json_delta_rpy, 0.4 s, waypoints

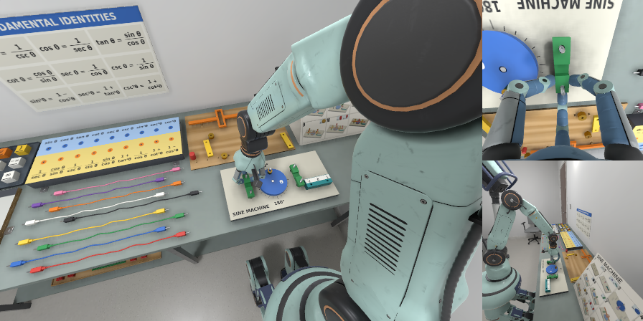R 349 103 48, -1 8 -100, 51 86 6, 23, tips 0 -21 146, 17 9 146, -17 9 146. Base. Camera 45 193 635, 53 -13 -84, -24 -97 0

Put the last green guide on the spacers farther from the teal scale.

{"arm": {"position": {"x": 0.1, "y": -0.3, "z": -1.7}, "rotation": {"roll": -0.5, "pitch": 0.1, "yaw": -0.5}, "grip": 0.18, "thumb": {"thumb_x": 0.0, "thumb_y": -2.2, "thumb_z": 0.0}, "index": {"index_x": 2.0, "index_y": 1.6, "index_z": 0.0}, "middle": {"middle_x": -2.0, "middle_y": 1.5, "middle_z": 0.0}}, "base": {"forward": 0.1, "left": 0.0, "turn_left": 0.0}}
